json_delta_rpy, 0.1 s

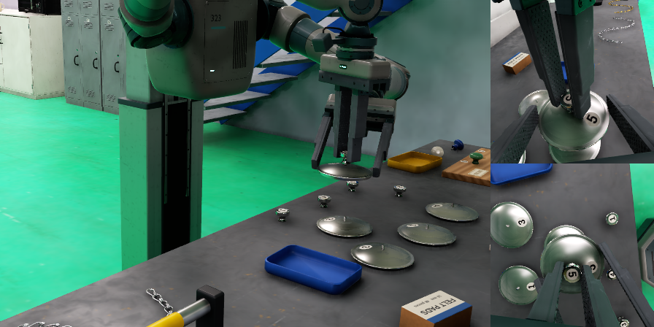R 678 -320 138, 0 0 -100, -95 32 0, 25. L 677 -319 116, 29 -82 -50, -94 -34 0, 97. Camera 1195 -1265 413, -60 76 -27, 78 63 4

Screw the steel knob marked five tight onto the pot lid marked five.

{"right": {"position": {"x": -0.1, "y": -0.1, "z": -0.3}, "rotation": {"roll": 0.1, "pitch": 0.1, "yaw": -11.4}, "grip": 0.15}, "left": {"grip": 0.68}}
